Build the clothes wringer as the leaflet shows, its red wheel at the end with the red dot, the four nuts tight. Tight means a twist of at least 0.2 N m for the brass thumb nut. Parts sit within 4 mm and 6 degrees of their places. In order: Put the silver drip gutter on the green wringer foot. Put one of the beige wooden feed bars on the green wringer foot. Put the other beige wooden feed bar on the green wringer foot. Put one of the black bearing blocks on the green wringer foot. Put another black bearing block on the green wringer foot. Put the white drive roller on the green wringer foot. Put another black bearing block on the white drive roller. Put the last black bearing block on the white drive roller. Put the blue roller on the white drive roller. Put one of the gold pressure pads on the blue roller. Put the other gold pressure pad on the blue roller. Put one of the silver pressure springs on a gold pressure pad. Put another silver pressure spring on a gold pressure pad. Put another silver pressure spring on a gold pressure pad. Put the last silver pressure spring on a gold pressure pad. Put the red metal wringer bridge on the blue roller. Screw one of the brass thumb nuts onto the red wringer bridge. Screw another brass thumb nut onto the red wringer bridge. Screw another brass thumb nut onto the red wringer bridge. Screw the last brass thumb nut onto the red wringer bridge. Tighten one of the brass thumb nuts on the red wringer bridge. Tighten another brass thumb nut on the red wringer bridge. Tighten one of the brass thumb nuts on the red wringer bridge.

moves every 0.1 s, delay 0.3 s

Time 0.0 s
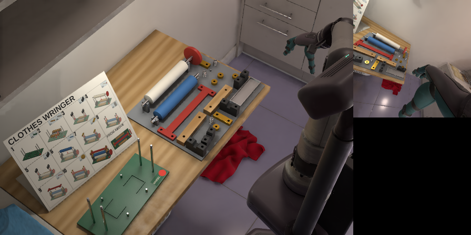C551 R601803555500600500438500578096t515488623i521606624m504606625r487607622l472604602e596715460

hold
B505499500
B518496500
B533492500
R498502504 B542490500
B541491500
B530493500
B514497500
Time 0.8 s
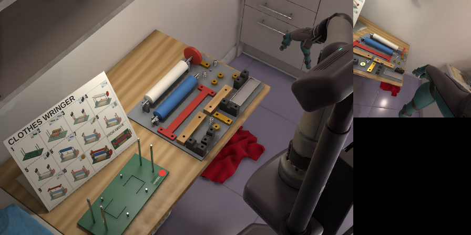C551 R597803563500600500438500578096t515488623i521606624m504606625r487607622l472604602e593715466

hold
hold
hold
hold
hold
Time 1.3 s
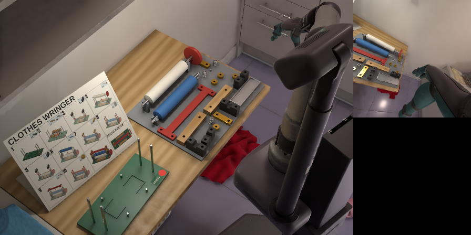C551 R593803573500600500438500578096t515488623i521606624m504606625r487607622l472604602e587715478

hold
hold
hold
Rr500499500
Ri501500500m501500500r500480501l501492504
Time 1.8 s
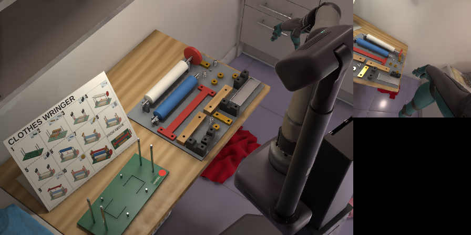C551 R592803573500600500438500578096t515488623i521606624m504606625r487607622l472604602e588715478

Ri502500500m502500500r501448487l503463506
Ri502500500r502438457l507439486
Rr502460447l506448460
Rl504475456
Rr501499488l501496474
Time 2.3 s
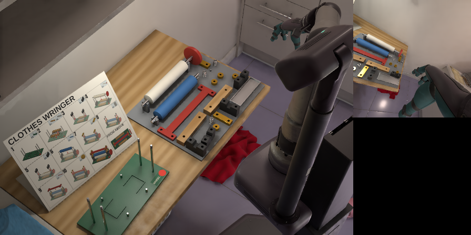C551 R592803573500600500438500578096t515488623i523605624m505606625r488566616l474578609e588715478

Rr500500498
R500500500t500505501i500493501m500494500r500500497l500501495
R496503502500499500500t500512501i500485501m500488500
R492508504500498500500t500513501i501486501m500488500
R487524506500496500500t500513500i501489500m500488500
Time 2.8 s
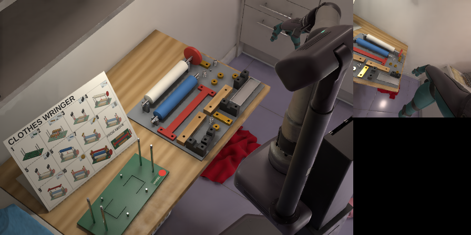C551 R592803573500600500438500578096t515488623i523606624m506606625r490540570l479538563e588715478

R485540508500494500500t500512500i500490500m500488500
R483554509500493500500t500506500i500496500m501490500
R483561509500492500500t500505500i500496500m501495500
R482564508500491500500t500505500m500499500
R482565508500491500500t501518499i499491500m500494499r500500498l501500498
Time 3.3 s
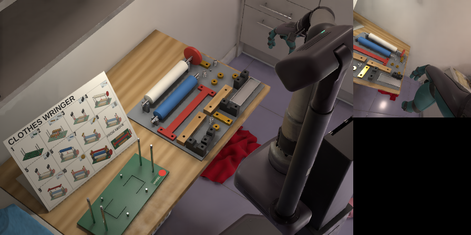C551 R588811575500600500434500575062t515508624i524584626m506586625r490540566l478539560e588715483

R482565508501491500500t500505500i500497500m500496500r500500499l501500500
R484564508501492500500t500496500i500502500m500501500r500500501
R485561506501492500500m500503500r500500501
R488557505500493500500m500502500
R490550504500494500500
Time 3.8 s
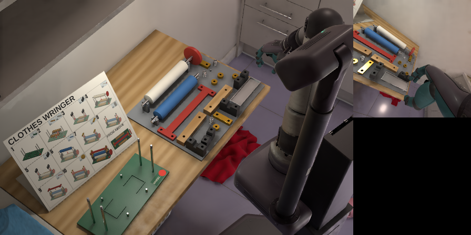C551 R581837580500600500425501566045t516519624i523578626m506579625r490540565l479539559e593720503

R493543503501495500500
R495533502
R497525500
R499517500
R500511499
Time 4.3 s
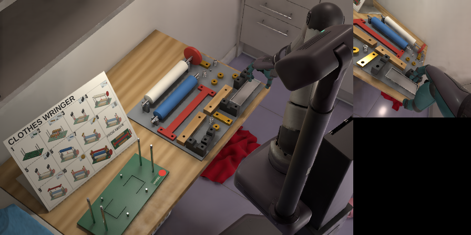C551 R576859582500600500420501559056t515512624i524582626m506582625r490540566l479539560e600731522

R500506499
R501504499
R500502499
R500501499
R500500499
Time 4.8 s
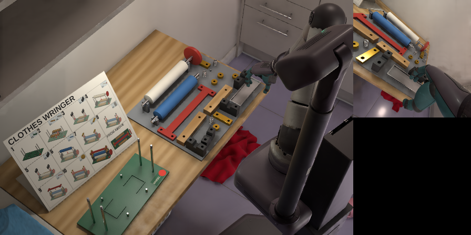C551 R576865582500600500419500559056t515511624i524582626m506582625r490540566l479539560e604735528

hold
hold
hold
hold
hold
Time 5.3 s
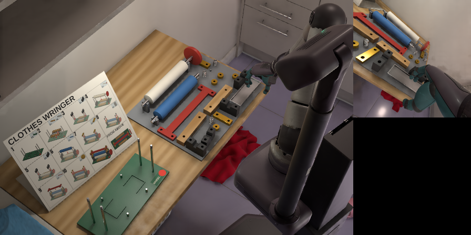C551 R576866582500600500419500559056t515511624i524582626m506582625r490540566l479539560e604736528

hold
R500499498
hold
hold
hold
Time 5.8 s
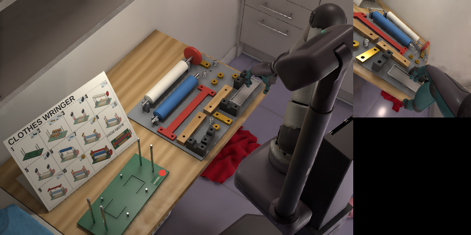C551 R576866582500600500419500559056t515511624i524582626m506582625r490540566l479539560e604736528

R501507498
R501515498
R501523498499500501500
R500526499
R500524499
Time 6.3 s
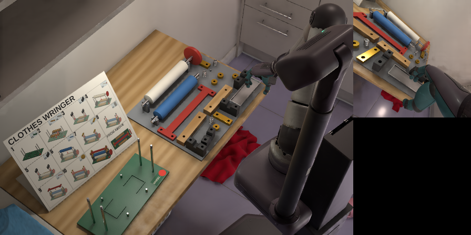C551 R576867582500600500419500559056t515511624i524582626m506582625r490540566l479539560e605736528

R500520499
R500513499
R501506498
R504502496
R507500494
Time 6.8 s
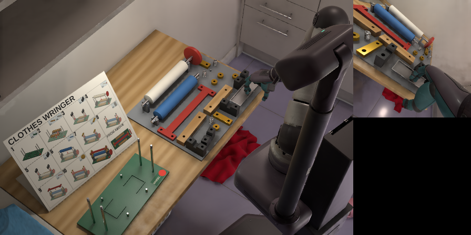C551 R576876582499600499419500559056t515511624i524582626m506582625r490540566l479539560e609743534

R511500491
R514500489
R515500488
R515500488i500499499
R514500490
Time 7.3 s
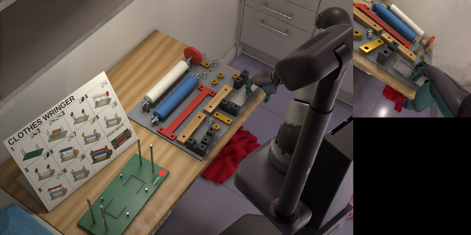C551 R578877580499600500419500559056t515511624i524583626m507583625r490540566l479539560e612744534

R511500491
Ri500499500
R503499497i500500501m499499501
R500490499
R498481501
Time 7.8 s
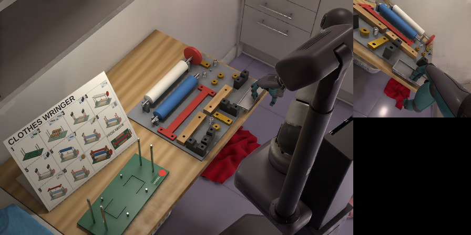C551 R583877576499600500419500559056t515511624i524582625m507583625r490540566l479539560e615743532

R491475506m500499500
R483476511
R477483515m501500499
R476489516
R479494515
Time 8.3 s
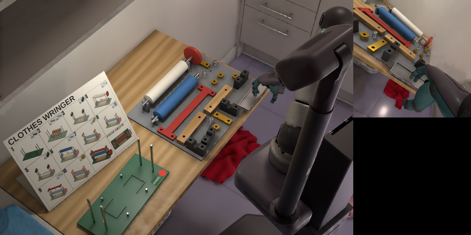C551 R583873576500600500419500559056t515511624i524582626m506582626r490540566l479539560e612740529

R484496511
R490498507
hold
R499500500
R500500499
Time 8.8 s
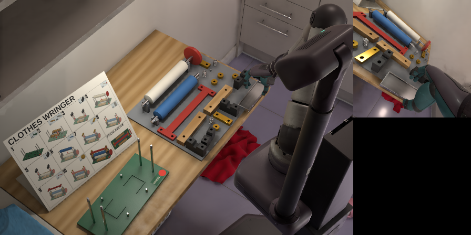C551 R574868583500600499419500559056t515511624i524582626m507582625r490540566l479539560e605738530

hold
hold
R500507499501499500500e500505505
R501513499501497500500e503510510
R501520499e507515513
R501522499e510517514
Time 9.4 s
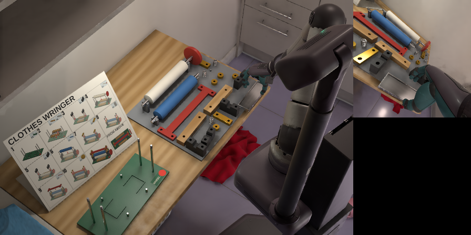C551 R573868583500600499419500559056t515511624i524582626m507582625r490540566l479539560e605738530

R500520499e510516512
R500516499e509514510
R500510499e506509506
Re504505503
R500502499
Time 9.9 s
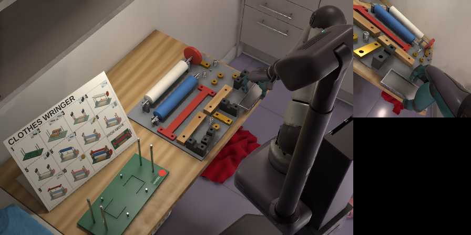C551 R574876583500600500418500557056t515511624i524582626m507582625r490540566l479539560e607744535

hold
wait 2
Rt500505500i500496500m500495500
hold
Rt500505500i500495500m500495500
Rt500499500i500495500m500495500
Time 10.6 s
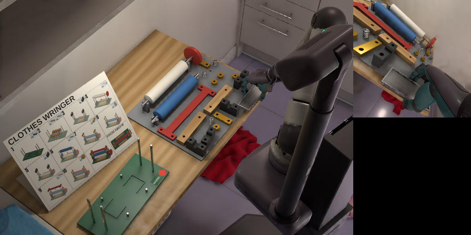C551 R574878584499600500418499557056t515511624i524582626m507582625r490540566l479539560e609746537

Ri500495500m499500500
Rt500507499i500496499m500497499
Rt501526495i499490498m500490497r500500497l500500498
Rt503540488i498481495m500482494
Rt504542486i498478495m499479493r500500497l500500497
Rt504542485i498476494m499477492r500500497
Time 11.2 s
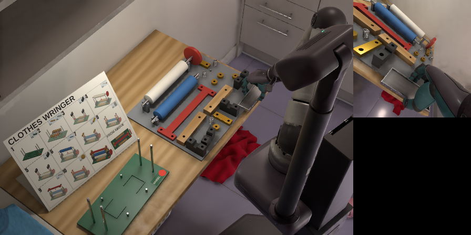C551 R573878584499600500418499557048t515514624i524576626m506577625r490540566l479539560e609746537

Rr500500497l501501498
R501498499t504538488i498479495m499479494r500500497l501501498
R500491499t503533491i498483497m499483496r500500497l500501498
R500479498t502527494i498486498m499487497l500500498
R497462496t502520496i499490498m499490497r500501497l500500498
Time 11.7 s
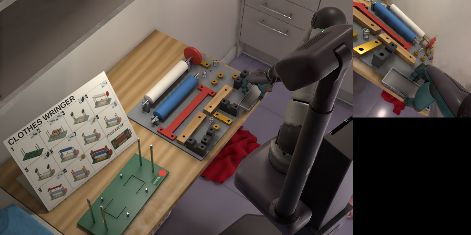C551 R573878584499600500418499557043t515517624i524576625m507576625r490540561l479540556e609746537

R494447493t501515498i499492499m499492498l500501498
R487437488t501511498i499494499m500494498l500501498
R480435480t501514498i499493499m500493498r500501499
R472439472t502521496i499490498m500490497r500502499
R464446464t503531493i499485497m499485496
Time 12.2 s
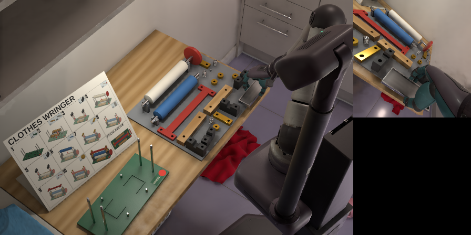C551 R573868583499600500418499557045t515516624i524576626m506576625r490541557l478541552e605738531

R458455458t503535490i499482496m499483494
R453465454499499500500t503536490m499482495
R450474451t503535490m500483495
R449482449t502533491i498483496
R448486448500499500500t502530493i498485497m500486496
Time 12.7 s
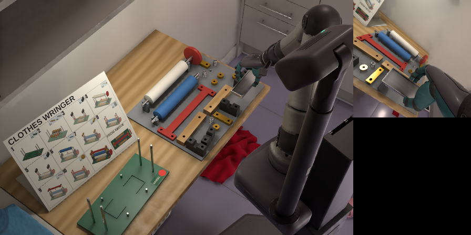C551 R561845572500600501418499557044t516516624i524575625m506575625r490543556l478542551e593722508

R447488448t502526494i498487497m499487496
R447489447t501523495i499489498m499489497
R447490447t501520496i499490498m500490497
R450490450t501519497
R456491456
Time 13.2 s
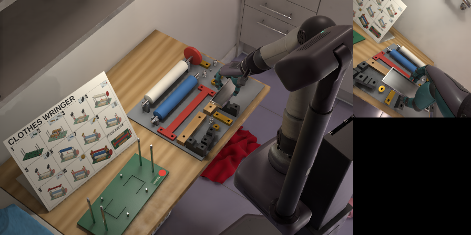C551 R540837552500600500417500556044t516516625i523575625m506575625r490543556l478542551e586716490

R461491461t501524495i499489498m499489497
R466492467t502528494i499487498m499488497
R470493471t502530493m499487496
R474493475t502531492i499485497m500486495
R476494477499500500500t502530493i499485497
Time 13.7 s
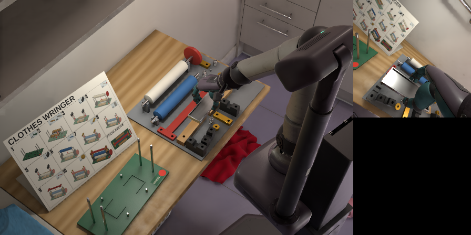C551 R522834535500600500417500555045t515515625i523575625m506575625r490543556l478542551e585715479

R476494477t502528493i499486497m500486496
R475494476500500500500m500487496
R474494474t501526494i499487497
R472493473t501525495i499488498m499488497
R470493471t501524495
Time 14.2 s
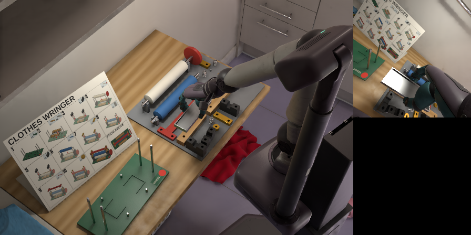C551 R509831523500600500416500555044t515516625i524575626m506575625r490543556l478542551e583715477

R463492464500500500500i499489498m499489497
R456490457t501523495
R450489451e475503491
R448489449
R447490448500499501500t502525495i499488498m500488497
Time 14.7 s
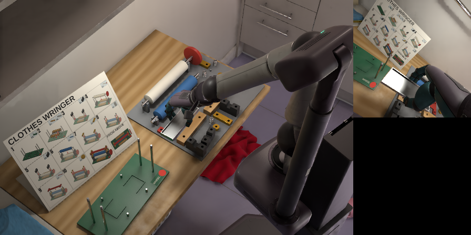C551 R499830513500600500416500555044t515516625i524575626m506575625r490543556l478542551e580715475

R447492448
R448499448
R449509449
R454525453
R459540459
